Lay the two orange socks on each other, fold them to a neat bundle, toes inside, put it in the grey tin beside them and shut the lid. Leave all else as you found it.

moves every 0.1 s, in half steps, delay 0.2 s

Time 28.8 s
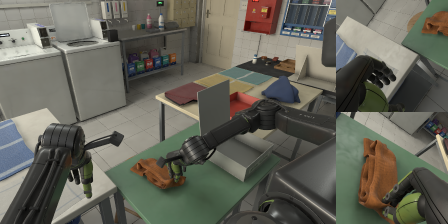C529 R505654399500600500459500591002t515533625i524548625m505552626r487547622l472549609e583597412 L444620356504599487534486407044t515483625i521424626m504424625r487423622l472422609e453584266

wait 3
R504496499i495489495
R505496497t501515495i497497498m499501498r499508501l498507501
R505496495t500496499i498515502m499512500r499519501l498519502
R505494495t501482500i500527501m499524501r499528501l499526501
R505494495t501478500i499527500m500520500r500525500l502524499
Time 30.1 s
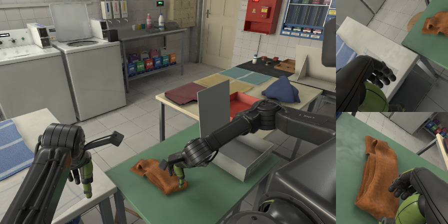C529 R506653397500600500458500591050t515514625i521580625m504578625r487579622l472581609e583596413 L444620357504599487534486407044t515483625i521424626m504424625r487423622l472422609e453584266

R490462509
R475458523
R452468544500496500500
R438486556500492500500
R445494550501482502500
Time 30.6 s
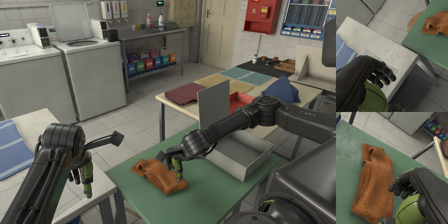C529 R501645400500600500458501591050t515514625i521579626m504580625r488579622l473582609e580591412 L444620356504599487534486407044t515483625i521424626m504424625r487423622l472422609e453584266

R462498535501472502500
R479502522501466502500
R490504515501466502500e515512508
R494506510501466502500
R495506505501466502500
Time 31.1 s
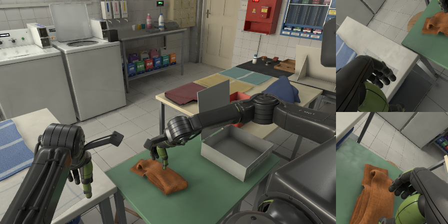C529 R490644411501600500439501579050t515514625i521579626m504580625r488579622l473582609e580591412 L444620357504599487534486407044t515483625i521424626m504424625r487423622l472422609e453584266

R497506505501468502500
R499506502501472502500
R502502499500480500500
R504500499500486500500
hold
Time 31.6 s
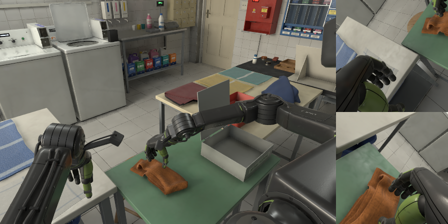C529 R488646412500600500419500559050t515514625i521579626m504580625r488579622l473582609e584592414 L444620357504599487534486407044t515483625i521424626m504424625r487423622l472422609e453584266

hold
hold
R504502499
R512514497498506501500
R517526495498512501500
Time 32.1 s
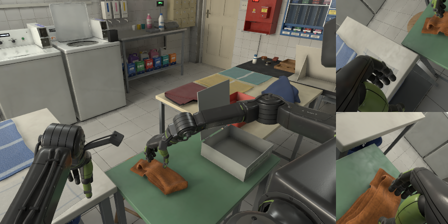C529 R488647412500600500416500554050t515514625i521579626m504580625r488579622l473582609e585593414 L444620356504599487534486407044t515483625i521424626m504424625r487423622l472422609e453584266

R518532497
R512534499500504500500
R508534498
R503528497
R502518499
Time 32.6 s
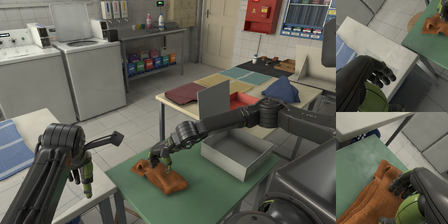C529 R491656412500600499419500559050t515514625i521579626m504580625r488579622l473582609e586597414 L444620357504599487534486407044t515483625i521424626m504424625r487423622l472422609e453584266

R504510499
R504506499i501500500
Rm501500500
hold
hold
Ri500501500
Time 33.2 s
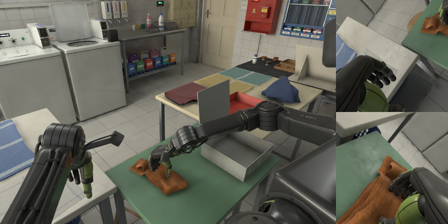C529 R491658412500600500419500559050t515514625i521579625m504579625r488579622l473582609e586599414 L444620357504599487534486407044t515483625i521424626m504424625r487423622l472422609e453584266

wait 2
Rt500505500i500495500m500495500r500495500l500494500
hold
Rt500505500i500495500r500495500l500494500
Rt500505500i500495500m500495500r500495500l500494500
Rt500505500i500495500r500495500l500494500
Rt500505500i500495500m500496500r500495500l500495500
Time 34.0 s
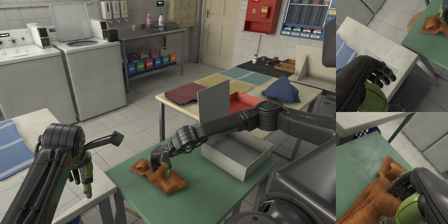C529 R491658412500600500419500559042t515517625i521574625m504574625r488573622l472574609e586599414 L444620356504599487534486407044t515483625i521424626m504424625r487423622l472422609e453584266

Rt500506500i500495500m500496500r500495500l500495500
Rt500506500i500495500m500496501r500495500l500495500
Rt500507500i500495500m500496501r500495500l500495500
R504504499t500507499i500494500m500495500r500495500l500495500
Rt501508500i500494500m500494500r500495500l500495500
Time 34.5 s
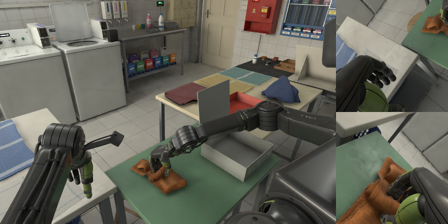C529 R491658412500600499419500559032t515521625i521568626m504568625r488566622l472566609e586599414 L444620356504599487534486407044t515483625i521424626m504424625r487423622l472422609e453584266

Rt501508500i500494500m500494500r500495500l500495500
Ri500493500m500495500r500495500l500495500
Rt501509499i500493499m500494499r500495500l500495500
Rt501504499i500492499m500494500r500495500l500495500
Ri500492499m500495500r500494500l501495500
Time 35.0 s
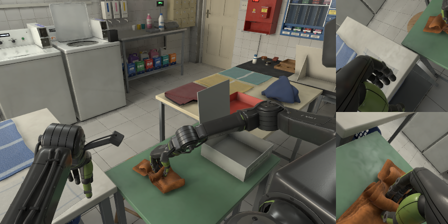C529 R491658412500600499419500559019t514526626i521560626m504560626r488558622l472558609e586599414 L444620356504599487534486407044t515483625i521424626m504424625r487423622l472422609e453584266

R504504501m500495500r500494500l501495500
Ri499492499m500494499r500494500l500495500
Ri499498499m500494499r500494499l500496500
Rm500494499
Rm500494499
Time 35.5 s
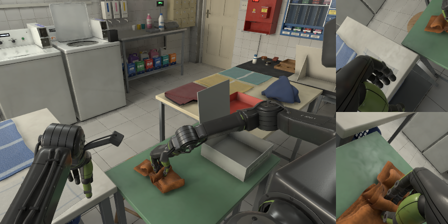C529 R491658412500600499419500559014t514525625i521555627m504554626r487550622l472551609e586598414 L444620357504599487534486407044t515483625i521424626m504424625r487423622l472422609e453584266

Rm500494499r500499500
R506506498t501514497i500494498m500497498
Rt502522495i500490497m500496497
Rt502528492i499487495m500494496
hold
hold
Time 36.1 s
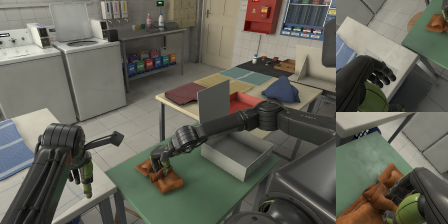C529 R491658412500600500419500559010t515529625i522554626m504552626r487547622l472549609e586599414 L444620356504599487534486407044t515483625i521424626m504424625r487423622l472422609e453584266

R504504501i499487496m501492497
Rt503525492
Ri499487495
Rt503526492i499486495m501491496
hold
hold
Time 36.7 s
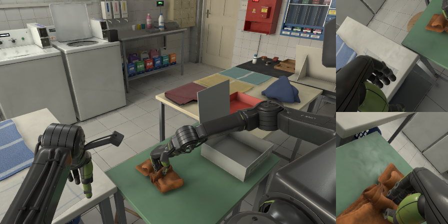C529 R491658412500600499419500559008t514530625i520554626m503552626r487548622l472549609e586598414 L444620356504599487534486407044t515483625i521424626m504424625r487423622l472422609e453584266

Rt503527491i499486494m502490496
Ri499485494
R504496499500500500500
R513484494
R522472490502500499500
R529456484
R532446479
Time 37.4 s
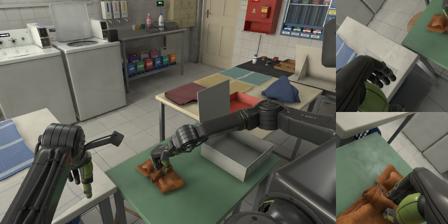C529 R492656411500600500419500559007t514530625i520553626m503551627r487548622l472549609e587597415 L444620357504599487534486407044t515483625i521424626m504424625r487423622l472422609e453584266

R535444476t503527491
R537444476499500498500
R540448473
R542452470
R542456470
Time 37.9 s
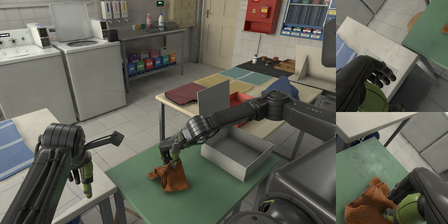C529 R501642405500600500419500559007t514530625i520553626m503551627r487548622l472549609e594589419 L444620356504599487534486407044t515483625i521424626m504424625r487423622l472422609e453584266

R540462471
R533470477
R524480483
R514488490
hold
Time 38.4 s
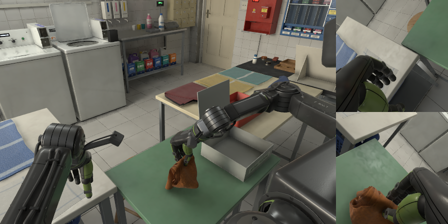C529 R510633398500600501419500559007t514530625i520553626m503551627r487548622l472549609e598584421 L444620356504599487534486407044t515483625i521424626m504424625r487423622l472422609e453584266

R502498499
hold
hold
hold
hold
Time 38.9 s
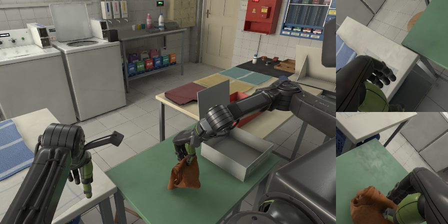C529 R512632397500600500419500559007t514530625i520553626m503551627r487548622l472549609e599583421 L444620357504599487534486407044t515483625i521424626m504424625r487423622l472422609e453584266

hold
hold
hold
hold
hold
